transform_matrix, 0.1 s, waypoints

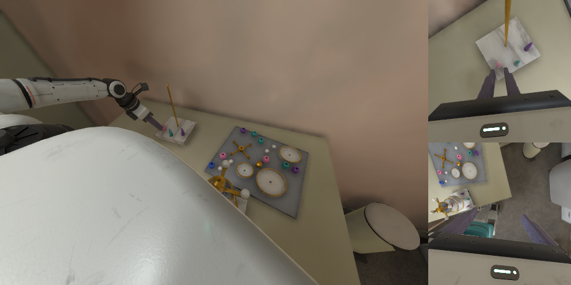R 325 -181 474, 0 0 -100, 0 -100 0, 128. L 309 633 80, 38 2 -93, 4 -100 -1, 25. Base. Head 45 49. Camera 126 55 565, 47 46 -75, 70 -71 0
right matrix: 1.000 0.000 0.000 0.325 0.000 -1.000 0.000 -0.181 0.000 0.000 -1.000 0.474; gripper: 0.128
left matrix: 0.926 0.044 0.376 0.309 0.039 -0.999 0.022 0.633 0.377 -0.006 -0.926 0.080; gripper: 0.025
base: 0.000 0.000 0.000
head: 0.779 0.851

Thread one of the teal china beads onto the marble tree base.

right matrix: 1.000 0.000 0.000 0.325 0.000 -1.000 0.000 -0.182 0.000 0.000 -1.000 0.474
left matrix: 0.926 0.040 0.376 0.308 0.036 -0.999 0.018 0.590 0.377 -0.003 -0.926 0.120
base: 0.000 0.000 0.001
head: 0.773 0.847
